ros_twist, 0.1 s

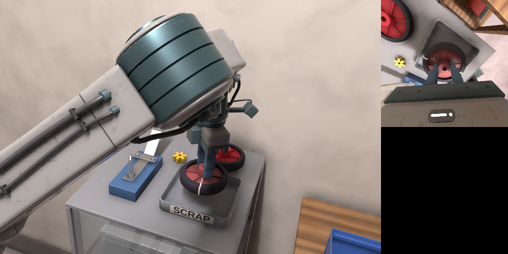R 575 -81 971, -1 0 -100, -58 -81 0, 27. Camera -10 -425 1475, 71 48 -51, 59 -81 7

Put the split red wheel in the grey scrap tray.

twist: {linear: {x: 0.001, y: -0.003, z: -0.003}, angular: {x: 0.00, y: 0.00, z: 0.00}}
gripper: {position: 0.000}
